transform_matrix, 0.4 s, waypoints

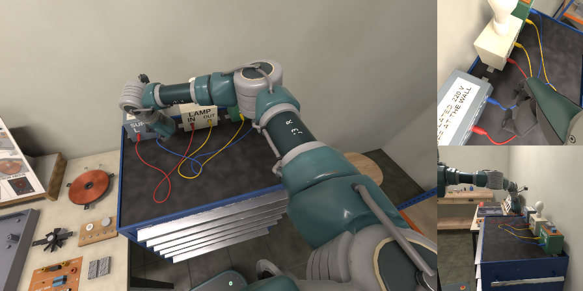R 644 -22 1044, 35 38 -86, -17 -87 -46, 12, tips 17 28 106, 17 67 108, 7 43 70, -10 41 61, -22 40 55. Base. Head -25 52. Camera 124 -34 1565, 56 -26 -79, -42 -91 0
matrix: 0.922 -0.174 0.346 0.644 -0.308 -0.871 0.383 -0.022 0.235 -0.459 -0.857 1.044; gripper: 0.012; thumb: 0.017 0.028 0.106; index: 0.017 0.067 0.108; middle: 0.007 0.043 0.070; ring: -0.010 0.041 0.061; little: -0.022 0.040 0.055
base: 0.000 0.000 0.000
head: -0.429 0.901

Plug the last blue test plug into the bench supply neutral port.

matrix: 0.923 -0.176 0.341 0.585 -0.308 -0.871 0.383 -0.013 0.230 -0.459 -0.858 1.110; thumb: 0.017 0.028 0.107; index: 0.017 0.066 0.108; middle: 0.006 0.043 0.073; ring: -0.010 0.041 0.063; little: -0.022 0.040 0.058
